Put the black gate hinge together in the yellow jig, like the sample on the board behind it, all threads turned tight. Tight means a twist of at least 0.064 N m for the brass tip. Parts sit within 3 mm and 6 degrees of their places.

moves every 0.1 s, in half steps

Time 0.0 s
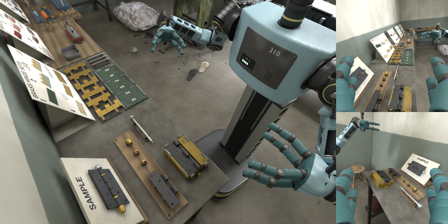C551 R501615431508507401402484491112t519434631i519566631m481566631r481434631e568640487 L556595300421507561561510578112t519566631i519434631m481434631r481566631e633646307

R502500502 L502500502
B503496503
B510485510
B519471519
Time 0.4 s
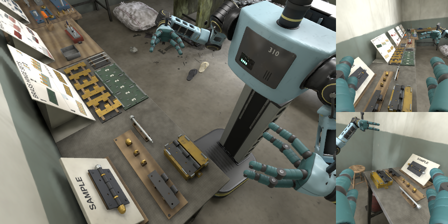C551 R498615430510507401402483489112t519434631i519566631m481566631r481434631e564640488 L556595300420506559560510580112t519566631i519434631m481434631r481566631e632646308

R489504505 B526461526
B528458528
B525462525
L505500495 B518472518
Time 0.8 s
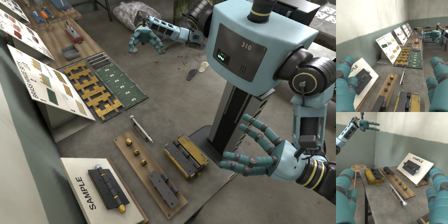C551 R475616431517506402403485482112t519434631i519566631m481566631r481434631e539640492 L542595306416508553554510584112t519566631i519434631m481434631r481566631e621646319

B509487509
hold
hold
hold
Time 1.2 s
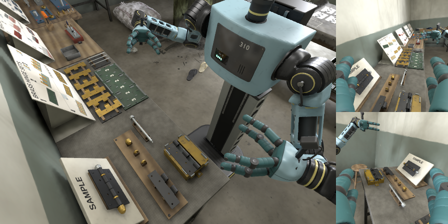C551 R475615430518507402403484481112t519434631i519566631m481566631r481434631e535640493 L544595305415507552553510584112t519566631i519434631m481434631r481566631e618646321

hold
hold
hold
hold
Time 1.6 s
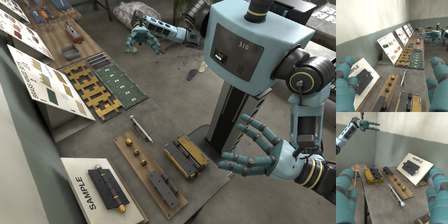C551 R474615430518507402403484481112t519434631i519566631m481566631r481434631e535640493 L542595305415507552553510584112t519566631i519434631m481434631r481566631e618646320

hold
R501510477504496528500t500511500i500490500m500490500r500510500 L494516499514498478500t500489500i500511500m500511500r500489500
R498522455509492557500t500512500i500488500m500488500r500512500 L480530501525494455500t500488500i500512500m500512500r500488500
R497530435512488579500t500511500i500489500m500489500r500511500 L471544500537488436500t500489500i500511500m500511500r500489500
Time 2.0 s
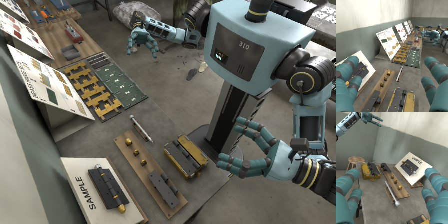C551 R474618426519513403408466478096t519445631i519556632m481556632r481444632e533641492 L540598305416515552552495585096t519556631i519444631m481444631r481556631e620645319

R498530429514484589500t500511499i500490499m500490499r500510499 L469546499539484430500t500489500i500511500m500511500r500489500
R499530422514478595500t500511500i500489500m500489500r500511500 L467548499542478425500t500489500i500511500m500511500r500489500
R498530418515472601500t500511500i500489500m500489500r500511500 L465548500544472422500t500490500i500511500m500511500r500489500
R497532415516464607500t500512500i500489500m500489500r500511500 L461550501544464416500t500497500i500505500m500505500r500495500
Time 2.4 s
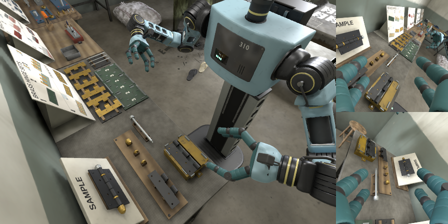C551 R474624412520531407444426464070t519458631i519544631m481544631r481456631e526644488 L534607305421538549529454584072t519543631i519455631m481455631r481545631e626637311

R498532408518456613500t500511500i500489500m500489500r500511500 L459552499546456412500t500488499i500519499m500519499r500481499
R498532402518448617500t500512500i500489500m500489500r500511500 L457554500545444410500t500496500i500505500m500505500r500495500e493420434
R497534398519438619500t500512500i500489500m500489500r500511500 L455556500543436408500t500487498i500519497m500519497r500481497e473424436
R498536394518428617500t500511500i500488500m500488500r500512500 L453558500539426409500t500505500i500494500m500494500r500506500e448438444
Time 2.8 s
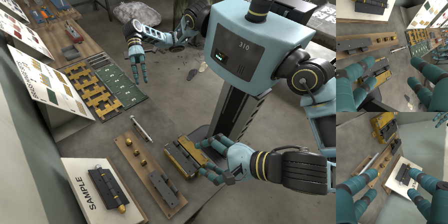C551 R473629397519550416505414450046t519471631i519533631m481533631r481467631e512642486 L527616305433562541481432571053t519535631i519466631m481466631r481534631e625624300

R498538392520420614500t500506500i500489500m500489500r500511500 L451560499535418410500i500492500m500492500r500508500e422456454
R497542390519414609500t500503500i500494500m500494500r500506500 L449564499530412415500e405476468
R496544390519410602500t500503499i500496499m500496499r500504499 L449568499523408419500e391490482
R496548392519408592500t500501500 L449570501514408427500e388500495
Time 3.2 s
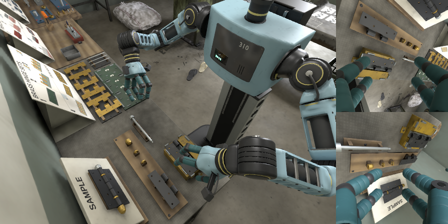C551 R473638376518573434582452469029t519478631i519524631m481524631r481476631e491635477 L518630304458587527417451526066t519542631i519459631m481459631r481541631e611619293

R496552392519408584500i500498500m500498500r500502500 L449572503507408433500e390500503
R497556396519408574500i500499500m500499500r500501500 L452576505501410440500e403494506
R498558400519410565500 L454578504496414448500e410488508
R499558406519412557500 L458580503492418455500e418484510
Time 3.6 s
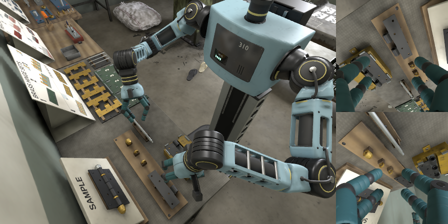C551 R472647361515585449599488511028t519478631i519522631m481522631r481478631e479631457 L511642303478597514403481483067t519542631i519459631m481459631r481541631e594618294

R500560410517416549500 L460580503489424459500e422490518
R499562416516424542500 L464580502486430466500
R499566422514434534500 L466580502486440473500
R500568426509456523500 L467582501490460484500
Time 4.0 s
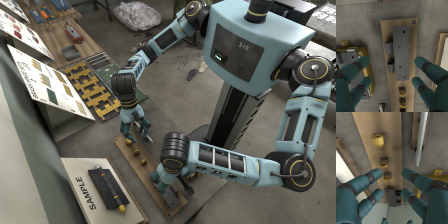C551 R472659344512593466581510558028t519478631i519522631m481522631r481478631e477628438 L504657303499600501419500442067t519542631i519459631m481459631r481541631e581617297

R499564434 L470578503
R502546454 L480556502
R503524477
L498508502
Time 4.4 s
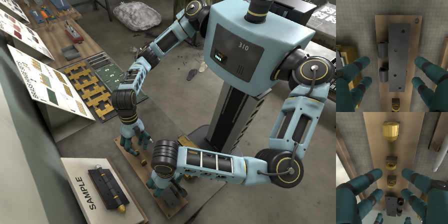C551 R472666337511594468577512562028t519478631i519522631m481522631r481478631e479627430 L501666303501600500422501437067t519542631i519459631m481459631r481541631e577620300

hold
hold
hold
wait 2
R503498503 L503498503
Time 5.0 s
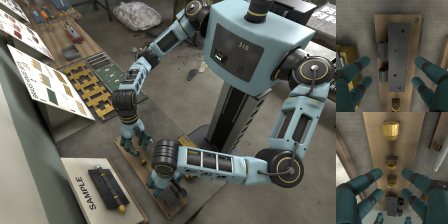C551 R472666337511594467577512562028t519478631i519522631m481522631r481478631e479627429 L500667303500600500422500438067t519542631i519459631m481459631r481541631e577620300

hold
L503498503
hold
hold
R503516493 L500520502
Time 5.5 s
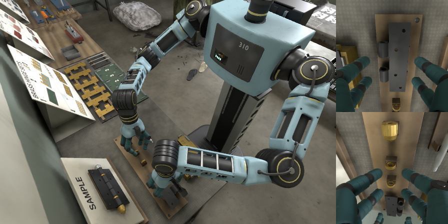C551 R472666337511594467577512562028t519478631i519522631m481522631r481478631e479628430 L501667303500600500422500438067t519542631i519459631m481459631r481541631e577620300

R501534487 L498542502
R503542485 L498552502
R502534489t500506500i500495500m500495500r500505500 L498544500t500494500i500505500m500505500r500495500
R501520494 L500526500498500500500t500490500
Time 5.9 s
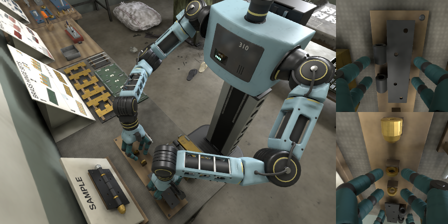C551 R472673334511594467577512562023t519481631i519520631m481520631r481480631e481629428 L500675303500600500422500438062t519539631i519461631m481461631r481539631e577622302

R502508500500500500500t500505500i500495500m500495500r500505500 Lt500495500i500505500m500505500r500495500
R502502502t500503499i500496499m500496499r500504499 Lt500501500i500505500m500505500r500495500
Rt500508497i500488496m500488496r500512496 Lt500501500i500505500m500505500r500501500
Rt500512495i500482493m500483493r500517493 Lt500499500i500501500m500501500r500499500
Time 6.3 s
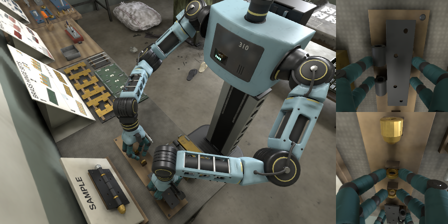C551 R472674334512594468577512562016t519485631i519516631m481514630r481486630e481629427 L500675303500600499422500438057t519537631i519464631m481465631r481538631e577622302

Ri500484494m500487495r500513495 Lt500488499i500514498m500514498r500483498
Rt500509497i500486495m500494498r500506498 Lt500478495i500529492m500529492r500467492
Rt500507498i500489496m500499500r500501500 L502498502t500472492i500539486m500539486r500458486
R502490502t500505499i500491497m500501501r500499501 L503492503i500537487m500536487r500461486
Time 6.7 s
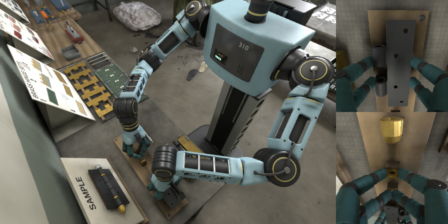C551 R472674334512594468577512562014t519486630i519516631m481507628r481493628e481629427 L500675303500600500422500438051t518534631i519467631m481467631r481535631e577622302

R500478502t500504499i500493498m500503501r500497501 L503482503t500476493i500534488m500534488r500464488
R500460502t500503499i500495498m500504501r500496501 L503460503t500478495i500532490m500531490r500467490
R503446503i500496499m500505502r500495502 L503442505500504500500t500480495i500530491m500529491r500470491
R509446510502500500500t500502500i500497500m500505502r500495502 L509446512500526500500t500481496i500529492m500528492r500471492
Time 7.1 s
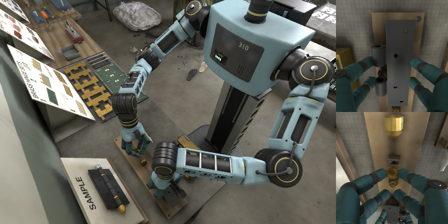C551 R472667334511594467577512562015t519485631i519517631m481511629r481489629e480627427 L500669303500600500421500439051t518534630i519467631m481467631r481534631e577621301

R514454517503500497500i500497499 L515460521500552500500t500482496i500527492m500527492r500472492
R520464524505500495500 L523476528500574500500i500527493m500526493r500473493
R525468529505500493500t500501499 L526480533500586500500
R528472535505500493500i500498499m500502500r500498500 L527484537500594500500i500526493
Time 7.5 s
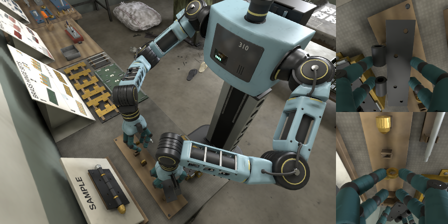C551 R475661338513594470578509562016t519485631i519517631m481513630r481486630e478626429 L503665307500600499405500470051t518534630i519467631m481467631r481534631e579619299

R531478536506500490500 L529484538500602500500t500483497
R529486537506500492500t500503500i500497499m500499500r500501500 L530486542500610500500
R526494535506500492500t500505498i500492497m500495498r500505498 L533488544500616498500e514494491
R526502531505498493500t500508498i500488496m500491497r500509497 L535488547500622498500
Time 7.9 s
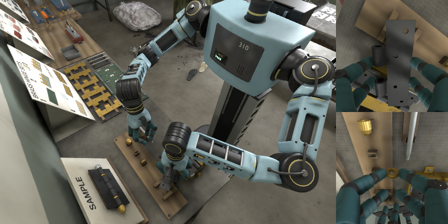C551 R480659344518595473578503562015t519486631i519517631m481512629r481488629e478627432 L508663315499600499409500541051t518534631i519467631m481467631r481534631e582617296

R521506528505500493500t500506498i500490497m500494498r500506498 L537490547500626498500
R515506519t500505498i500491497m500498499r500502499 L536492549502630500500
Rt500503499i500494498m500502501r500498501 L536496549502630500500
R503500503502500500500t500502500i500495499m500504502r500496502 L535498547502628500500
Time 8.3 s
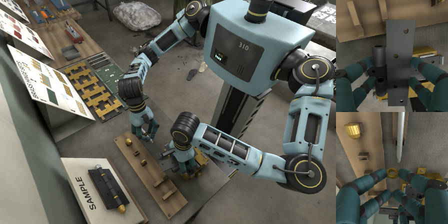C551 R482660347520594474578500562015t519485631i519517631m481509628r481491628e478628435 L514662323499600500462500593051t518534631i519467631m481467631r481534631e585615294

Rt500502500i500496499m500505502r500495502 L535500547500624500500
Rt500502499i500497499 L535502543500616500500
Rt500502499m500503501r500497501 L532504542500610498500
Ri500498500m500503501r500497501 L529504538500602498500
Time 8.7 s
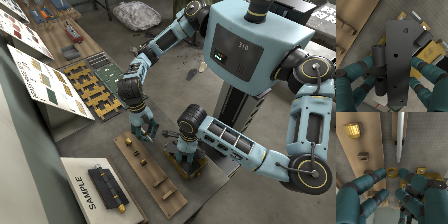C551 R482660347520595475578500562016t519485631i519517631m481513630r481487630e478628435 L519663329499600500522500598051t518534631i519467631m481467631r481534631e587613293

Rt500501500 L527506537500596498500
L526506533502590500500
L523506530502580500500
Ri500498499m500501500r500499500 L517504521502556500500
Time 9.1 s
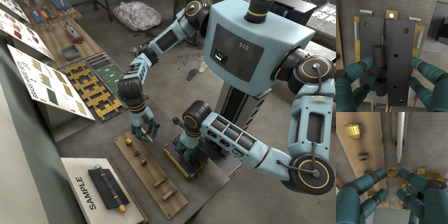C551 R482660347520595475578500562017t519485631i519517631m481515631r481485631e478628434 L524664335500600500573500568051t518534631i519467631m481467631r481534631e587613293

hold
hold
hold
hold
L500504502500500498500
